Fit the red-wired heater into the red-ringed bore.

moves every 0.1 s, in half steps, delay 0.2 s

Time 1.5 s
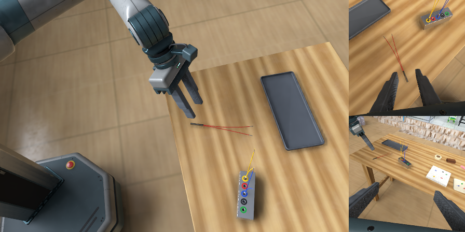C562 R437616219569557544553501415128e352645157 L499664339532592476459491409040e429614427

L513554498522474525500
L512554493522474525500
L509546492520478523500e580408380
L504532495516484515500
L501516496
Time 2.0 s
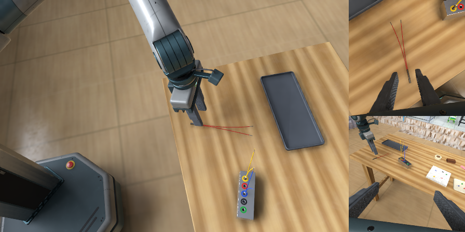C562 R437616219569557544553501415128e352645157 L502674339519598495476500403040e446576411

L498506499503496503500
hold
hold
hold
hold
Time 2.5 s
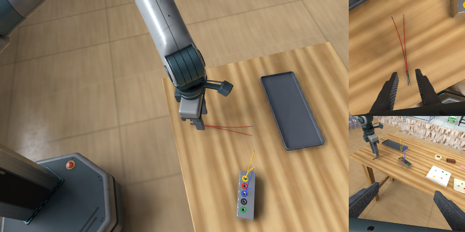C562 R437616219569557544553501416128e352645157 L503678339513599501481504402040e453569400

hold
L496494501
hold
L496494501
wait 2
L499514502502500515494
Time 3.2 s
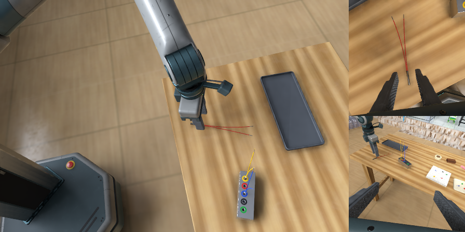C562 R437616219569557545554501416128e352645157 L503678339513599501481504402040e453569400

L504532501502498528486
L506542500500498535500
L505542497499498531492
L501534498498500520500
L498524499499500510500
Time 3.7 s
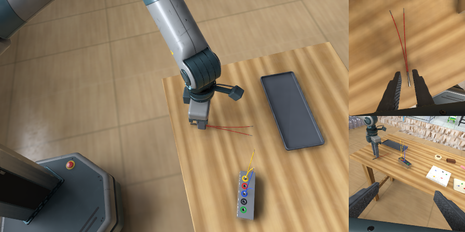C562 R437616219569557544553501416128e352645157 L504683339499600502482502402018e457570395

hold
hold
hold
L498498499500500500482
hold
hold
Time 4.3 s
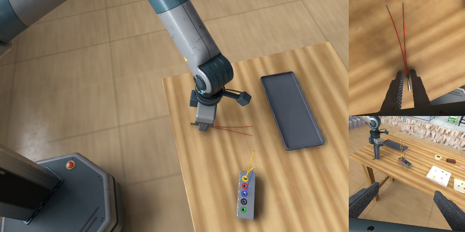C562 R437616219569557545554501416128e352645157 L504687339492600502482500402018e460573390

hold
hold
hold
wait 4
L499486498490504497500
L499474496479506492500
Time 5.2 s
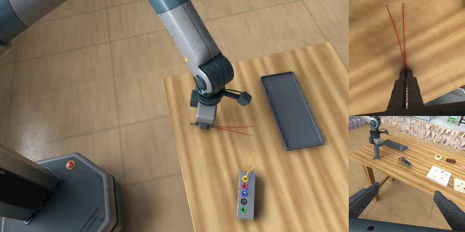C562 R437616219569557545554501416128e352645157 L504687339492600501482500402005e460573390

L503464490468510488500
L503460488461512484500
L507460483456514481500
L510462480454514478500
L511464478455512476500
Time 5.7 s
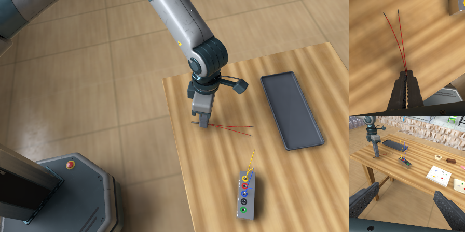C562 R437616219569557545554501416128e352645157 L505682337498599485476485404005e454576401

L512466474455512474500
L512468472456510472500
L515468471457510470500
L515470471457508470500
L515470469457508469500
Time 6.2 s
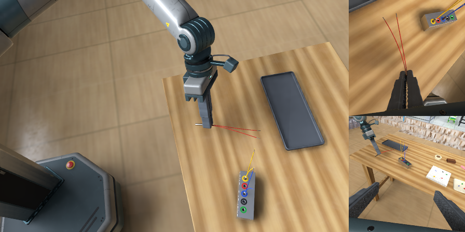C562 R437616219569557545554501416128e352645157 L507675333512589455463462415005e442590419

L516472467458508467500
L517472463458506465500
L518472460460504465500
L517472457461502463500e483530509
L517472455464498460500
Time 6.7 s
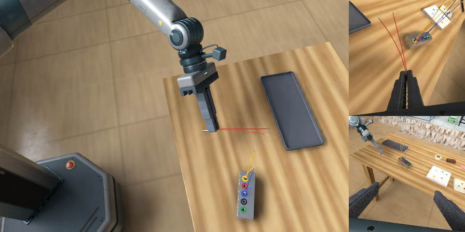C562 R437616219569557545554501416128e352645157 L511670326526568431449449431005e432604427

L516476453469492457500
L517476449473488457500
L516476446476484455500
L513478443480482454500
L509480442481478457500
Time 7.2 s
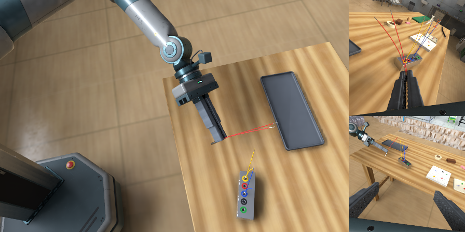C562 R437616219569557545554501416128e352645157 L515666316543542420437451440005e429611428

L508480446487476459500e523542473
L506482452490472464500e521552471
L507486456496470465500e520564466
L507494456501466469500
L509496457509462469500
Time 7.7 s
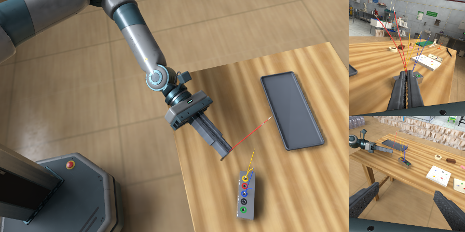C562 R437616219569557544553501416128e352645157 L518662306564518425434463435005e431620424

L509500455514458473500
L511502457518458476500
L512506460521456479500
L513508464522456483500
L515510469523454486500
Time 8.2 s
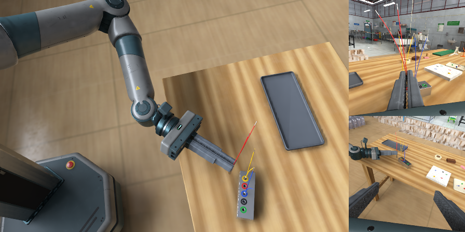C562 R437616219569557544553501416128e352645157 L521662297584508446448480417005e436638414

L521514473522454490500
L528518475523456494500
L529518479517464499500
L525516485512476501500
L517512492
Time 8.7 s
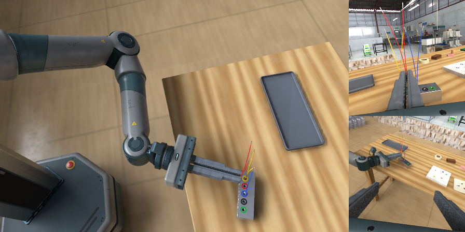C562 R437616219569557544553501416128e352645157 L525665292597506475475497403005e440658393

hold
hold
L500498500
hold
hold
hold
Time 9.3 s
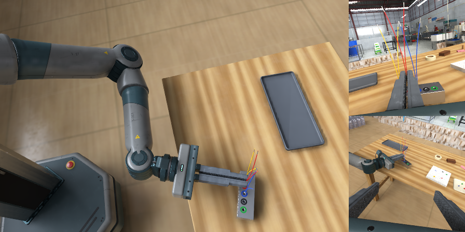C562 R437616219569557545554501416128e352645157 L529668290598508483483500402005e442663384

L498500499499500498500
L499502498499500496500
hold
L498502499
L498502499
L498504499
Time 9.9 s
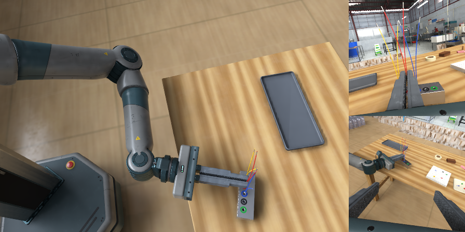C562 R437616219569557545554501416128e352645157 L529668290598506483483500402005e441664384

L498504499
L498504499
L498504501
L496504501
hold
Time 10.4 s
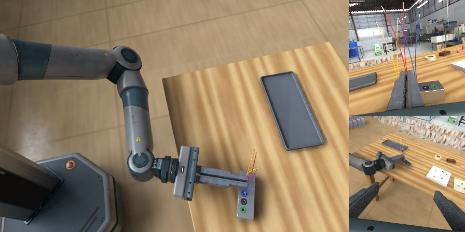C562 R437616219569557545554501416128e352645157 L529670290598506483483500402005e441664384

L498500499
L498500499
hold
hold
L498504499
L498512501
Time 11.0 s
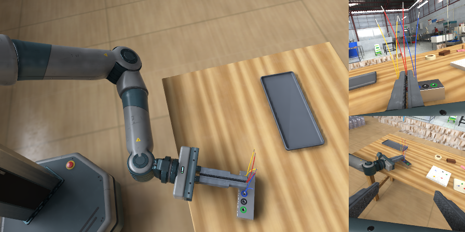C562 R437616219569557545554501416128e352645157 L529670290598506483483500402005e441665384

L498518501
L498520501
L498518499
L498516499
hold
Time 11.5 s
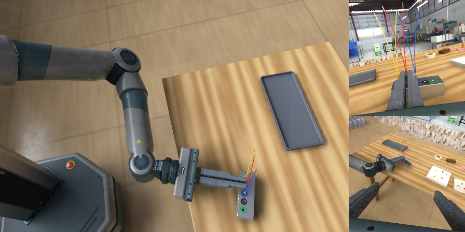C562 R437616219569557545554501416128e352645157 L529674290598506483483500402005e440666383

hold
hold
hold
L498498501500500500510
L498498501500500500504
L496498501
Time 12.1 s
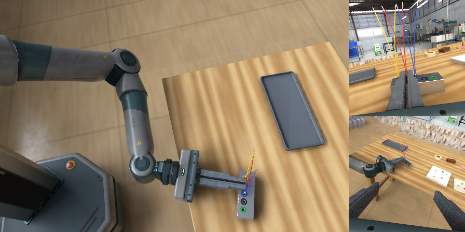C562 R437616219569557545554501416128e352645157 L529675290598506483483500402005e439667383

L485496502
L472490504500498500513
L449478512499486502500
L429464521501474504534
L415442525504462507500
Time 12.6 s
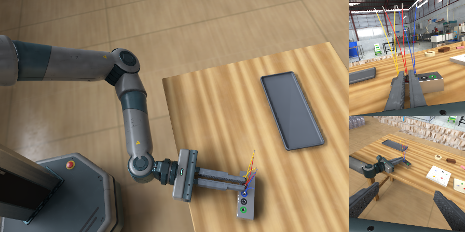C562 R437616219569557545554501416128e352645157 L527675290598506483483500402021e439667384

L415424527505454510530
L424414525505452510500
L437418523503454509500e510536388
L458442517502468507500e505526414
hold
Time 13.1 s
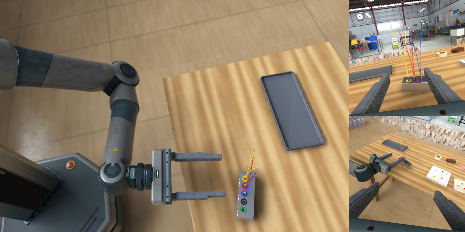C562 R437616219569557545554501416128e352645157 L513664294599511506506502400080e438673373

hold
L495494503500496500500
hold
hold
hold
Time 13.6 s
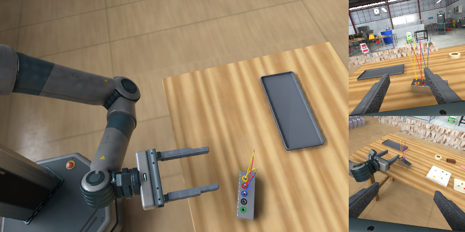C562 R437616219569557545554501416128e352645157 L508657297597514519519503402080e438676363

hold
hold
hold
hold
hold
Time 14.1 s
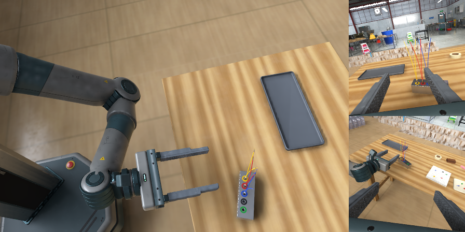C562 R437616219569557545554501416128e352645157 L508657296597514520520503402080e438677363

hold
hold
hold
hold
hold
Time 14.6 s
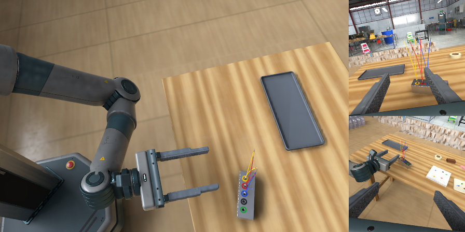C562 R437616219569557545554501416128e352645157 L508657296597514520520503402080e438677363

done
